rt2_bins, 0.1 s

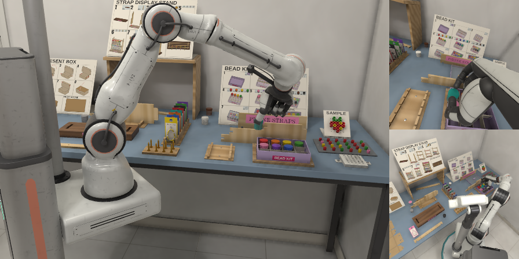R 636 -52 139, -15 33 -93, 84 53 6, 14, tips 25 41 155, 25 90 157, 9 63 92, -14 60 82, -31 58 74. Base. Camera -269 -929 543, 54 77 -34, 82 -57 1

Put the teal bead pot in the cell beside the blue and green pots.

0 143 116 127 129 127 118 255 128 128 128 128 128 128 128 128 128 128 128 128 128 128 128 128 128 128
